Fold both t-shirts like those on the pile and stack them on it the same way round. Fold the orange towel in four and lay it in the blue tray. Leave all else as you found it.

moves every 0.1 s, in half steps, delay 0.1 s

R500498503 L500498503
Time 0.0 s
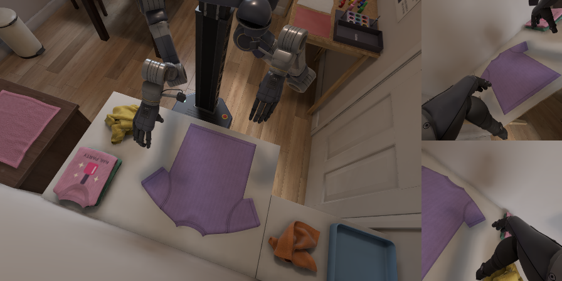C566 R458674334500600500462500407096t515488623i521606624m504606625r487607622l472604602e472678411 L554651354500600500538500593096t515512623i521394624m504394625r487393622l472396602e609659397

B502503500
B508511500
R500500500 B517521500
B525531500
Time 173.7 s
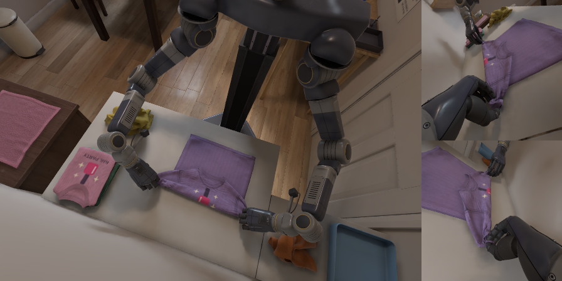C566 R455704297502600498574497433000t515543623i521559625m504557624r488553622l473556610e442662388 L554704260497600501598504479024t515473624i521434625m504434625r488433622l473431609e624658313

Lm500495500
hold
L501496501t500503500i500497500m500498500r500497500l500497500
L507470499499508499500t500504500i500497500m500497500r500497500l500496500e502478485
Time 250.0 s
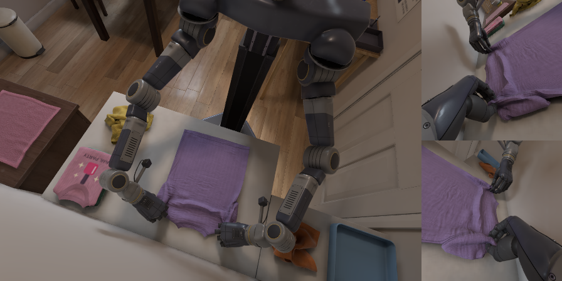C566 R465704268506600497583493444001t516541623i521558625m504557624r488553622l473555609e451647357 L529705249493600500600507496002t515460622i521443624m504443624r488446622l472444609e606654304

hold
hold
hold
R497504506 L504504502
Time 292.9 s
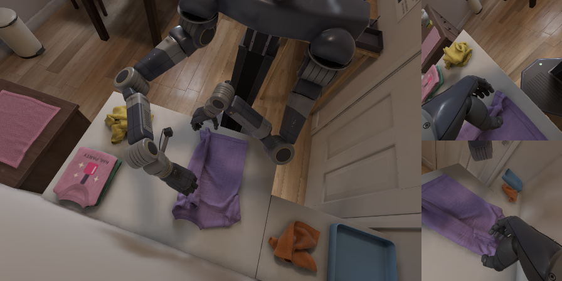C566 R485681292492600502594508466049t515515624i521579625m504579625r487579622l472582609e440643367 L510690353532593484587465466059t515490625i521416625m504416626r487415622l472413609e575669319

R488496514 L499552514503480494500
R498498504 L507556505501492499500
L516536496
L522514494
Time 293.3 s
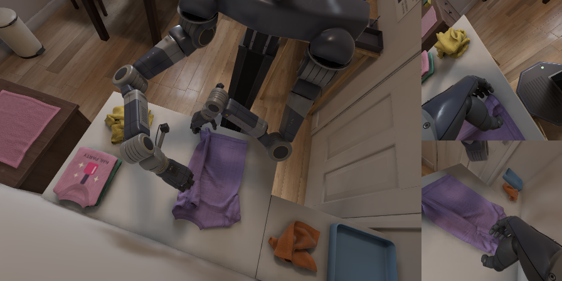C566 R483680293491600503593509465049t515515624i521579625m504579625r487579622l472582609e439643369 L511700355536593489589462474059t515490625i521416625m504416626r487415622l472413609e579673323

L524502494
L526498493
L526498493
L524498494
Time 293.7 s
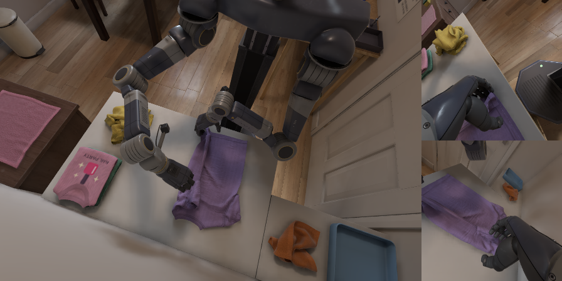C566 R483680293491600503593509466049t515515624i521579625m504579625r487579622l472582609e439643369 L516701353535593489589463474059t515490625i521416625m504416626r487415622l472413609e585676324

L524498494
L526500496
L527500494
L526500496500498503500
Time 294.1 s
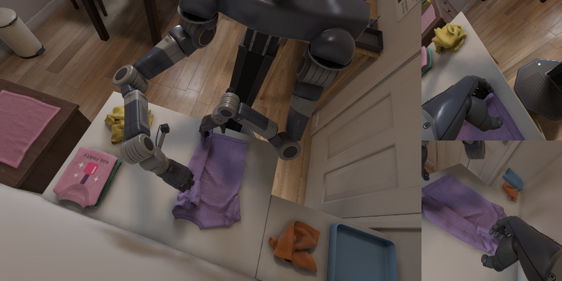C566 R483680293491600503593509466049t515515624i521579625m504579625r487579622l472582609e439643369 L521701352535593489589463474059t515490625i521416625m504416626r487415622l472413609e590677326

L527502497501500504500e539508513
L528504498503500506500e544510519
L527506497502500509500e547514525
L526506498502500509500e547514530
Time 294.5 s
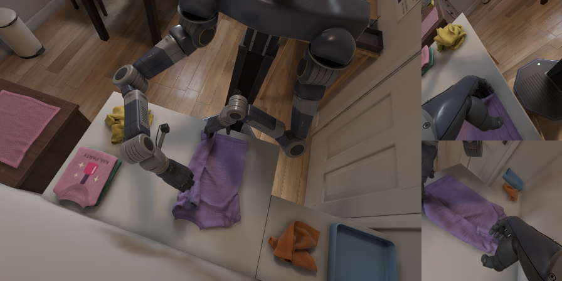C566 R484680293491600503593509466049t515515624i521579625m504579625r487579622l472582609e439643369 L527702351531595491591468473059t515490625i521416625m504416626r487415622l472413609e600680331

L527506500501500507500
L526500498501500507500i500501500r500501500l500501500
L529474493504498510500
L533448483505498514500t500499500m500501500r500504500l500504500
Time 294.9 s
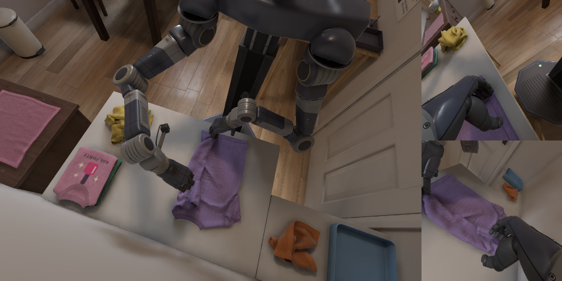C566 R484680293491600503593509465049t515515624i521579625m504579625r487579622l472582609e439643369 L532700350524597493593475474059t515491625i521416625m504416626r487416622l472414609e609681337

L535442470504496516500t500494500i500502500m500502500r500506500l500506500
L533446459504494513500t500497500m500503500r500501500l500501500
L528452447505494512500t500497500i500503500r500504500l500503500
L524460440502496511500t500500499m500502500r500499500l500499500
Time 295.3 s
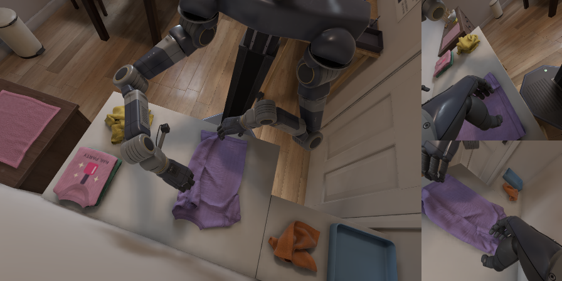C566 R484680293491600503593509466049t515515624i521579625m504579625r487579622l472582609e439643369 L538688341513599497596486476053t515487625i521419625m504418626r487420622l472418609e617680337

L521468434502496511500t500496500i500502500
L518476437502496509500t500501500i499500500
L512486462503498506500t500501500
L505496487
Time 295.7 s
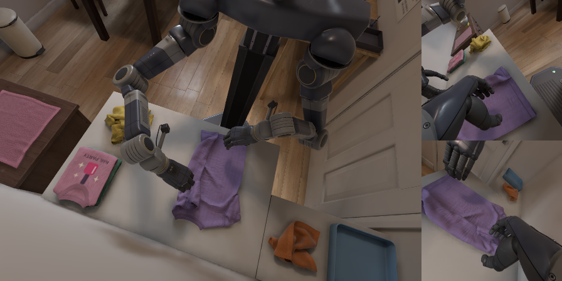C566 R484680293491600503593509466049t515515624i521579625m504579625r487579622l472582609e439643369 L542683329506600499597493478051t515486624i520420625m504420626r487419622l472417609e621678337

Li501500500
Li501500500
R502498509500498500500t500498500i500502500m500502500r500502500l500502500
R514500533499486501500 L502504509
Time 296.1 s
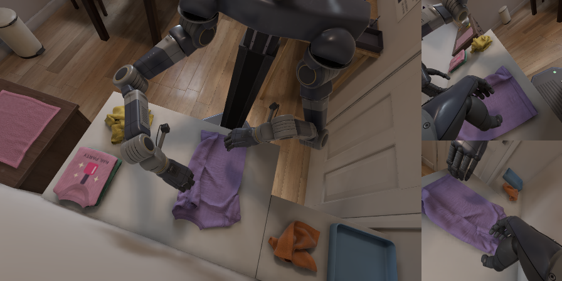C566 R484680294491600503594509466050t515514624i521579625m504580625r487580622l472583609e439643369 L542683329506600499597494478052t515487624i521420625m504420626r487419622l472417609e621678337

R528500561498472504500t500497500i500504500m500503500r500504500l500503500e492504515 L505510514499502501500
R535500574500464506500e489502518 L506512519500504503500
R535500574501464507500t500496500i500503500m500503500r500504500l500503500e494504514 L508510517501504504500
R534504569503464506500i500502500e497506511 L508512515
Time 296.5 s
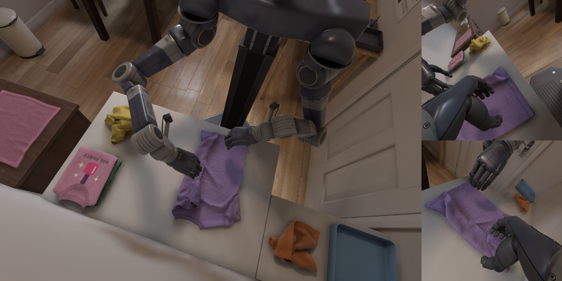C566 R490680308487599500599513489057t515511624i521583625m504583625r487584622l472586609e437645373 L543685332504600499597495476052t515487624i521420625m504420626r487419622l472417609e622680343

R531504567501464504500t500497500i500503500m500503500r500503500l500502500e498504510 L506514513500504503500t500499500r500501500
R530504565500464506500t500497500m500503500l500502500e498504510 L505514514500504503500
R531504564500466506500t500497500i500503500m500503500r500503500l500502500e500504506 L505512514500504503500e504508534
R530506562503466506500t500497500i500503500m500503500l500502499e500502500 L505514514501504504500
